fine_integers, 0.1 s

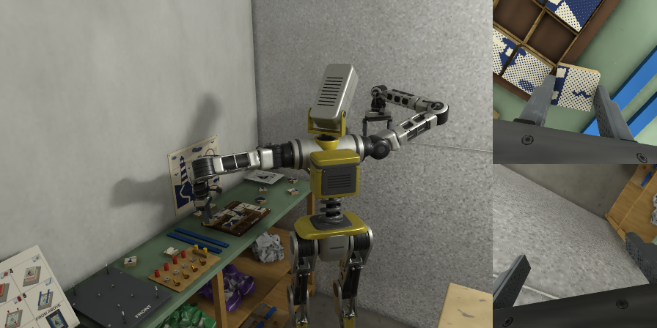R 313 -344 369, 0 0 -100, 0 100 0, 110. L 201 516 62, -4 -15 -99, -96 29 0, 45. Base. Camera -1419 471 920, 93 -9 -35, -11 -99 -6
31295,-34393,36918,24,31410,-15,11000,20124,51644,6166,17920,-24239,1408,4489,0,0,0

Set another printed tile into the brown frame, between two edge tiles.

31295,-34391,36916,20,31415,-4,11000,22200,47615,5971,13965,-26592,1088,3490,-1,-4,0
